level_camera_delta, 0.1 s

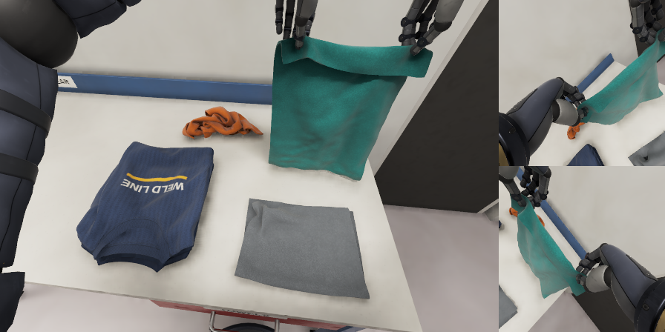R 301 171 444, -2 100 5, -28 -5 96, 2, tips 14 41 123, 21 58 125, 4 58 125, -13 55 122, -28 56 109. L 95 171 467, 1 100 5, -33 5 -94, 2, tips 16 -43 122, 21 -60 125, 4 -60 124, -12 -55 122, -28 -57 109. Base. Head 6 49. Camera 1378, 0 75 66, 100 0 0

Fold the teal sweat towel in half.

R496473482500500500498t504517493i499490496m500495498r500499500l500500500 L495473483500500500498t501486494i499512496m500504499r500499500l500500500 B500500500 E500500
